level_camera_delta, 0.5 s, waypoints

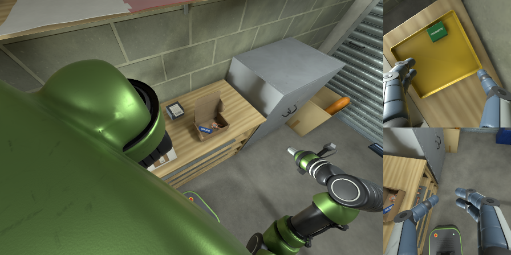R 440 520 191, 46 77 45, 70 0 -72, 32, tips 0 -25 145, 12 24 146, -12 24 147. L -529 796 561, -30 95 -5, 8 8 99, 119, tips 0 69 146, 12 -67 147, -12 -67 147. Base. Head 46 57. Camera 930, 0 84 54, 100 0 0

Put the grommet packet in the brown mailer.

R500500500500500500501t500500500i500500500m500500500 L385567455516437480499t500500500i500500500m500500500 B500500500 E499500
